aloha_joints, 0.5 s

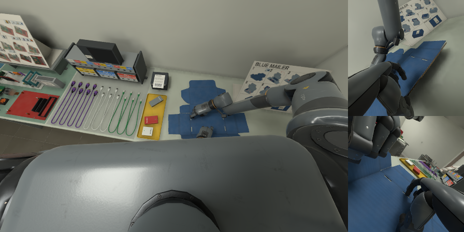R joints 53 53 -121 78 10 34 28, 390 -176 807, -2 16 -99, -9 98 17, 29, tips 18 15 108, 27 77 109, 6 44 75, -13 40 67. L joints 12 6 -94 84 -29 -61 87, 235 -207 854, 0 -15 -99, -90 43 -7, 24, tips 15 -20 106, 27 -77 109, 6 -44 75, -13 -40 67. Torso joints 840. Base. Head -3 69. Camera 101 -1 1569, 37 -2 -93, -5 -100 0
[0.210, 0.099, -1.643, 1.471, -0.515, -1.064, 1.520, 0.25, 0.015, -0.020, 0.106, 0.027, -0.077, 0.109, 0.006, -0.044, 0.075, -0.013, -0.040, 0.067, 0.919, 0.925, -2.107, 1.354, 0.166, 0.586, 0.496, 0.30, 0.018, 0.015, 0.108, 0.027, 0.077, 0.109, 0.006, 0.044, 0.075, -0.013, 0.040, 0.067, 0.840, 0.000, 0.000, 0.000, -0.051, 1.199]

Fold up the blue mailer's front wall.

[0.220, 0.102, -1.635, 1.469, -0.504, -1.058, 1.511, 0.29, 0.014, -0.014, 0.106, 0.027, -0.077, 0.108, 0.006, -0.044, 0.074, -0.013, -0.040, 0.066, 0.864, 0.894, -2.090, 1.288, 0.192, 0.638, 0.461, 0.34, 0.022, 0.011, 0.111, 0.026, 0.077, 0.108, 0.006, 0.044, 0.074, -0.013, 0.040, 0.067, 0.838, 0.000, 0.000, 0.000, -0.052, 1.199]
